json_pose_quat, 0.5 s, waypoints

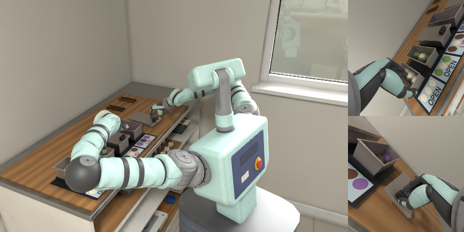R 621 -206 83, 22 6 -97, 94 25 23, 9, tips 14 29 104, 18 51 105, 3 50 104. L 461 271 184, 0 0 -100, -100 0 0, 26, tips 13 -13 105, 12 -65 105, 6 -37 62. Base. Camera -380 798 849, 57 -67 -47, -76 -65 -1
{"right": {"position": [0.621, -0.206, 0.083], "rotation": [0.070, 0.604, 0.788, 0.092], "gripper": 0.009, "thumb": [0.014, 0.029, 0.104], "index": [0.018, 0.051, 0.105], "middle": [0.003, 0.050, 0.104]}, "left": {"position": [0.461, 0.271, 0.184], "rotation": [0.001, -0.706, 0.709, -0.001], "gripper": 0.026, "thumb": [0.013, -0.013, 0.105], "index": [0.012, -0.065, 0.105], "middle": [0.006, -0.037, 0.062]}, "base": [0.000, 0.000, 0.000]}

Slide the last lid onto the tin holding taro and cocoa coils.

{"right": {"position": [0.562, -0.170, 0.144], "rotation": [0.069, 0.604, 0.789, 0.086], "gripper": 0.000, "thumb": [0.016, 0.048, 0.095], "index": [0.017, 0.035, 0.098], "middle": [0.004, 0.044, 0.101]}, "left": {"position": [0.461, 0.270, 0.185], "gripper": 0.025, "thumb": [0.013, -0.012, 0.105], "index": [0.012, -0.064, 0.105]}, "base": [0.000, 0.000, -0.001]}
